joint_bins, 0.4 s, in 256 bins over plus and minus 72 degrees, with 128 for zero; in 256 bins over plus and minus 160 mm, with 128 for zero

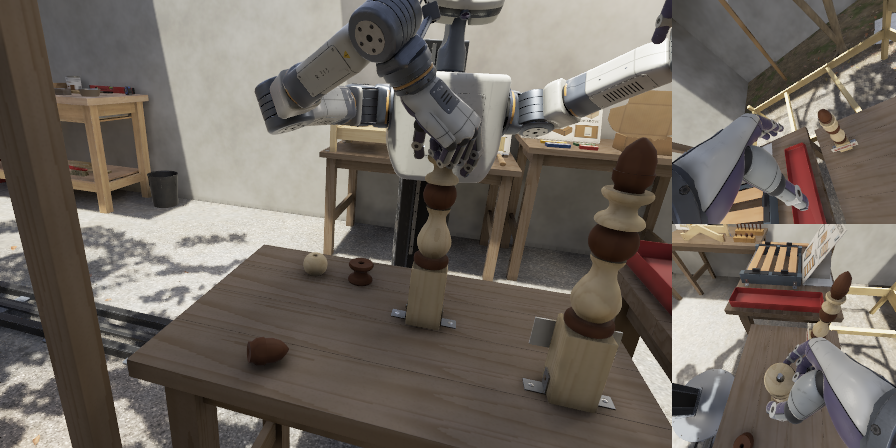R joints 92 26 -66 67 116 -97 -3, 549 -82 1009, -55 4 -83, 41 88 -23, 39, tips 14 9 124, 15 84 125, 7 43 71, -10 41 61, -21 40 56. L joints 122 36 -78 78 84 -98 42, 588 195 1196, 0 0 -100, -100 0 0, 96, tips 15 12 123, 21 -106 124, 4 -106 125, -13 -107 122, -28 -104 102. Torso joints 550. Base. Camera 1185 -204 1131, -93 -6 -35, -8 100 4

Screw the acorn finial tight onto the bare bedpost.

132 120 127 109 126 123 119 107 128 128 128 128 128 128 128 128 128 128 128 129 128 128 129 128 128 128 128 128 128 128 255 128 128 128 128 128 128 128 128 128 128 128 128 128 128 128 128 128 128 128
